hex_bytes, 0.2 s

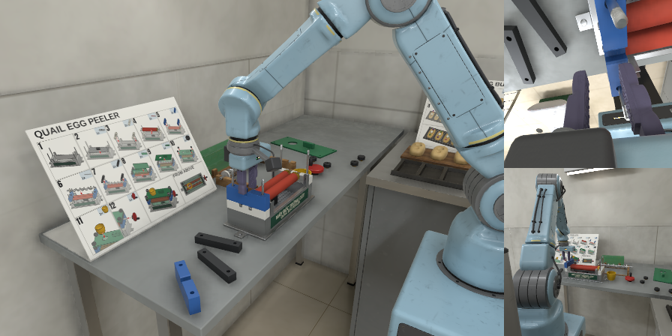R -20 347 729, -1 100 1, 59 -1 81, 27. Base. Camera 474, 0 38 93, 100 0 0

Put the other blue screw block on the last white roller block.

7B961D7E78137EF8F89E9800800800
